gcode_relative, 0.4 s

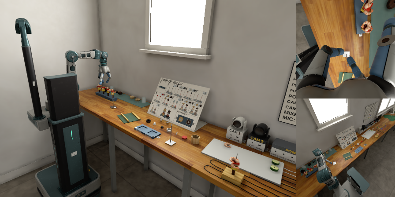R 18 -489 1098, 5 -6 -100, -81 -59 0, 20, tips 0 -19 157, 124 0 138, 0 19 157, -124 0 138. Base. Camera -1555 530 1558, 65 -68 -33, -72 -70 2

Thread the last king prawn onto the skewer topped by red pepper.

G91 G1 X0.0 Y0.0 Z0.0 A0.0 B0.0 C0.0 S19.6
M100 (base) -115.0 0.3 -0.3
